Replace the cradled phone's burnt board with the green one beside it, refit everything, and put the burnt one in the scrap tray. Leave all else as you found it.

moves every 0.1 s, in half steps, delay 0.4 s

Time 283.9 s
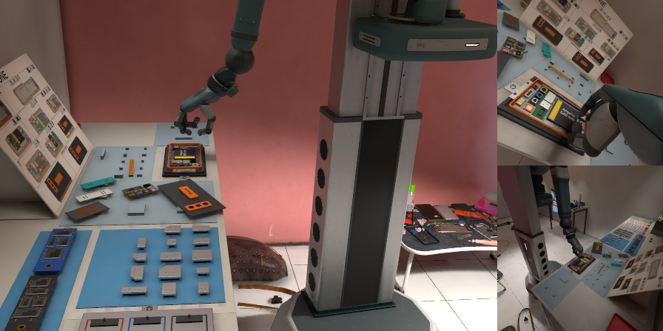C522 R468618583500600500400500504006t518532606i518562608m506543574e521480585

hold
hold
hold
hold
hold
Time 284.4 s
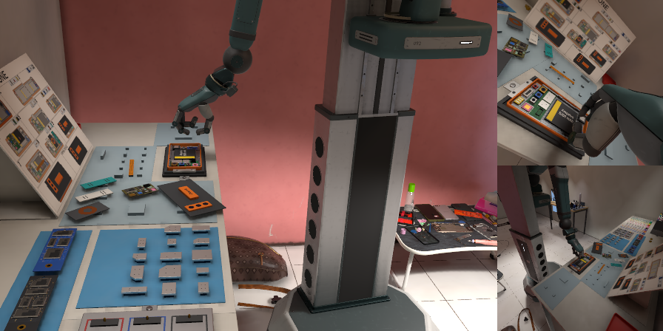C522 R467618585500600500400500502006t518532606i518562608m506543574e520480587

hold
hold
hold
B500500500
hold
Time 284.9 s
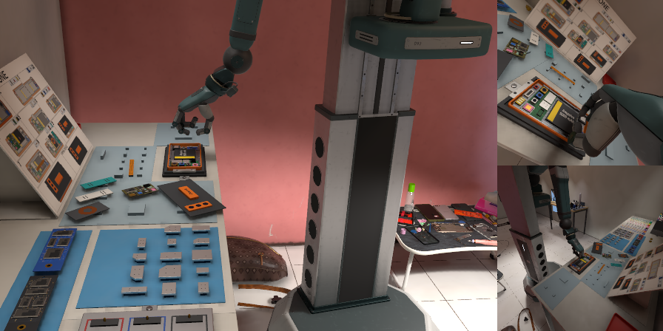C522 R467618584500600500400500502006t518532606i518562608m506543574e520480587

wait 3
R488502495500498500500
R474504489502496499500
R453508480502494499500
R437510470501492497500
R421512462503490496500
R413514460504488498500
R411514459504488498500
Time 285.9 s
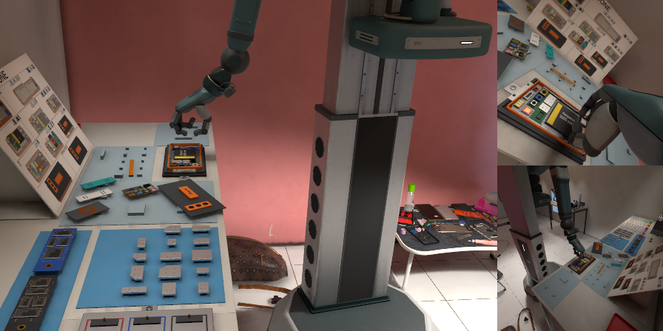C522 R464618582501600501400501500006t518532606i518562608m506543574e520483585

R411516459504488498500
R420518463504490498500
R431522468502492499500
R454524477
R476524488500498500500
